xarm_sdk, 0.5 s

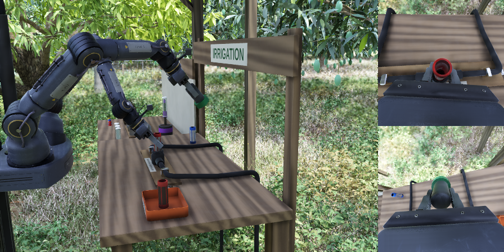R 691 -57 334, 62 15 -77, 1 -98 -17, 42. L 551 34 101, 68 -4 -73, -6 -100 0, 31. Base. Camera 429 -1528 515, 16 96 -21, 99 -17 -3
right.set_servo_cartesian([691.2, -56.5, 333.8, -167.1, -38.1, -7.2])
right.set_gripper_position(323)
left.set_servo_cartesian([551.4, 34.0, 100.9, -180.0, -43.1, -3.6])
left.set_gripper_position(241)
base.move(0.0, 0.0, 0.0)

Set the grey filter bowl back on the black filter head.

right.set_servo_cartesian([691.3, -56.5, 334.0, -167.1, -38.1, -7.2])
right.set_gripper_position(277)
left.set_servo_cartesian([551.5, 34.0, 100.8, -180.0, -43.2, -3.6])
left.set_gripper_position(547)
